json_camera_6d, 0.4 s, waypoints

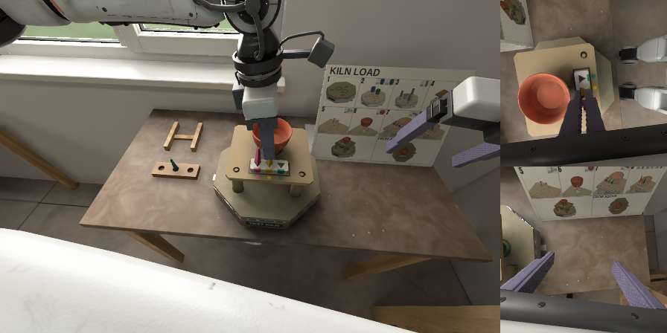R 356 -27 379, 9 34 94, 95 24 -18, 112. L 42 -34 409, 16 61 78, -7 79 -61, 8. Base. Camera 524, 0 -60 -80
{"right": {"position": [0.356, -0.027, 0.379], "rotation": [0.287, -0.909, 0.303, 0.954, 0.242, -0.179], "gripper": 0.112}, "left": {"position": [0.042, -0.034, 0.409], "rotation": [0.985, -0.044, -0.166, -0.067, 0.791, -0.608], "gripper": 0.008}, "base": [0.000, 0.000, 0.000]}

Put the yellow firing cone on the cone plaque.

{"right": {"position": [0.356, -0.027, 0.379], "rotation": [0.287, -0.909, 0.303, 0.954, 0.242, -0.179], "gripper": 0.112}, "left": {"position": [0.042, -0.031, 0.412], "rotation": [0.985, -0.043, -0.166, -0.067, 0.791, -0.608], "gripper": 0.023}, "base": [0.000, 0.000, 0.000]}
